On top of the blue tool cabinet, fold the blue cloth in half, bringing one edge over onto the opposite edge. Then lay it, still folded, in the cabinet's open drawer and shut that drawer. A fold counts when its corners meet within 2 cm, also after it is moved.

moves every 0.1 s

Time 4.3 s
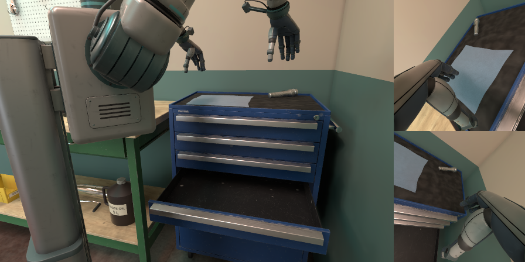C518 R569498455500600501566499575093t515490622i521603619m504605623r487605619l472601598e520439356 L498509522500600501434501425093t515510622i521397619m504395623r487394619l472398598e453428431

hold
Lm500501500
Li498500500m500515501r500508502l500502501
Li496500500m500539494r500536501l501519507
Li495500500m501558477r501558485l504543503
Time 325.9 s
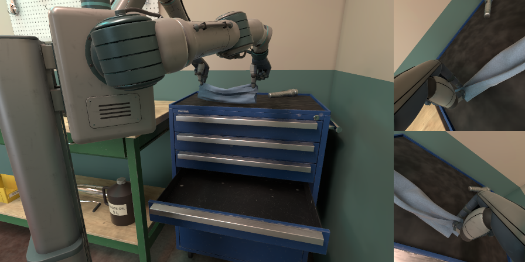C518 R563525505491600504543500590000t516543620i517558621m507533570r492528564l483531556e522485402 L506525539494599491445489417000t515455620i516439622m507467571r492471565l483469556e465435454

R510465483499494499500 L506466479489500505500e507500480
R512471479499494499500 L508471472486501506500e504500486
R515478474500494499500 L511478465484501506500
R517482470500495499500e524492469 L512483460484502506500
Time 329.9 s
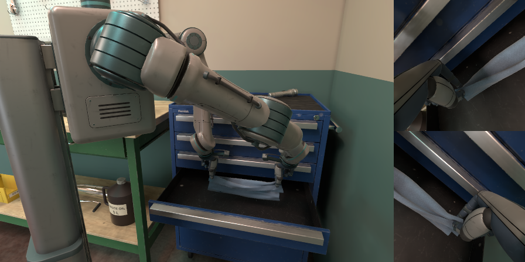C518 R580618455495600501522500598000t517543620i517558621m507533570r492528564l483531556e537530368 L517618473500600500473500404000t514455620i516439622m507467571r492471565l483469556e496487461

hold
hold
hold
hold
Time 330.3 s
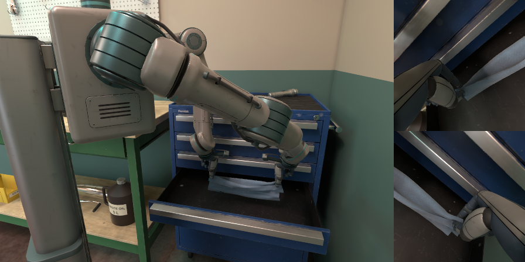C518 R580618455495600501522500598000t517543620i517558621m507533570r492528564l483531556e537530368 L517618473500600500473500404000t514455620i516439622m507467571r492471565l483469556e496487461

hold
hold
R500501500 L500501500
R500507500 L499507499
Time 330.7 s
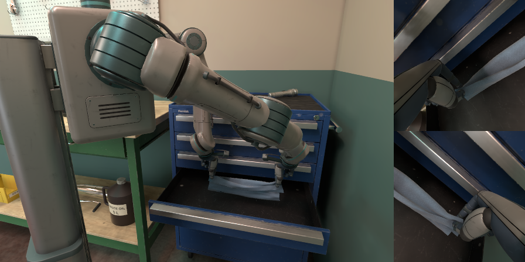C518 R580619455495600501522500598000t517543620i517558621m507533570r492528564l483531556e537530368 L517618473500600500473500404000t514455620i516439622m507467571r492471565l483469556e496487461

R500514499 L499514499501500500500
R499517498 L499517498
R499516496 L498517496
R498514494 L497513493
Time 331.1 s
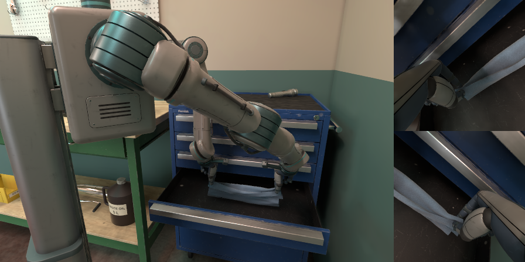C518 R580625454495600501522500598000t517543620i517558621m507533570r492528564l483531556e533534372 L516626472500600500473500404000t514455620i516439622m507467571r492471565l483469556e497494460

R498511491 L497511491e500512501
R496509490 L497509489e499512504
R497508488 L496508489e499510503
R497506487 L496506488
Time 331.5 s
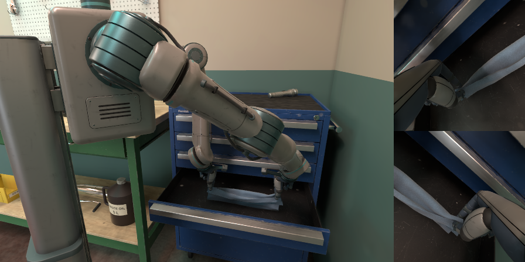C518 R579629449495600501522500598000t517543620i517558621m507533570r492528564l483531556e533536368 L515629467500600501473501404000t514455620i516439622m507467571r492471565l483469556e497499460

R496505487 L495505487
R496504487 L495504487e500507498
R496504487 L495504487e498509505
R496504487 L495504487
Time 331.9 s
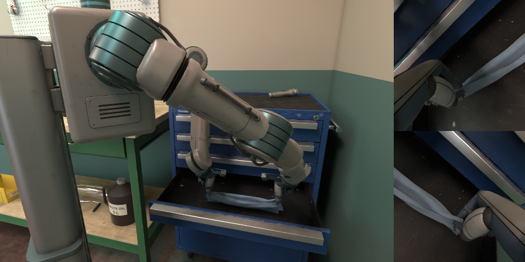C518 R577631443495600501522500598000t517543620i517558621m507533570r492528564l483531556e535536362 L513631461500600501473501404000t514455620i516439622m507467571r492471565l483469556e497502460

R496504487 L495504487
R496504486 L495504486
R496504485 L496503486e500505497
R496502487 L496502487e499506501
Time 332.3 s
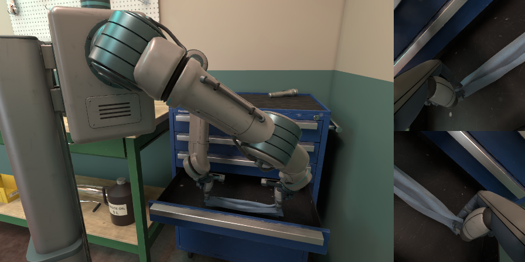C518 R576633437495600501522500598000t517543620i517558621m507533570r492528564l483531556e536535355 L511633455500600501473501404000t514455620i516439622m507467571r492471565l483469556e497505458

R496502489 L496502490e498507504
R498501494 L497502494e499505501
L499501498
hold
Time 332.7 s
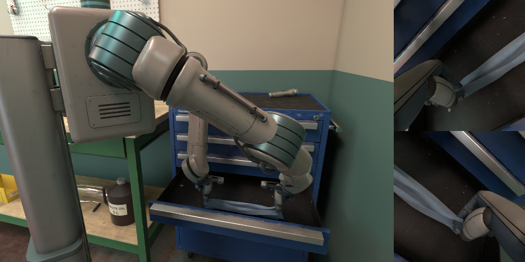C518 R575633435495600501522500598000t517543620i517558621m507533570r492528564l483531556e537535352 L510633453500600501473501404000t514455620i516439622m507467571r492471565l483469556e496507458

hold
hold
hold
R499503498501500500500 L500503499
R499507496 L499507497
